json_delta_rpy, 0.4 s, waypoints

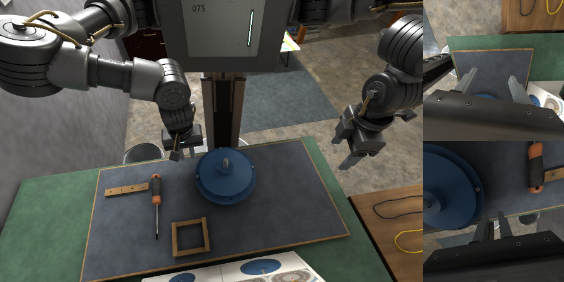R 386 -108 101, 0 0 -100, 21 -98 0, 21. L 425 314 196, 0 0 -100, 100 -5 0, 69. Base. Camera 736 9 672, -58 -6 -81, -5 100 -4

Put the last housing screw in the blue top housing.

{"right": {"position": {"x": 84.7, "y": -149.5, "z": -28.2}, "rotation": {"roll": -0.2, "pitch": -0.1, "yaw": -0.1}}, "left": {"position": {"x": -0.5, "y": 0.3, "z": 0.2}}}
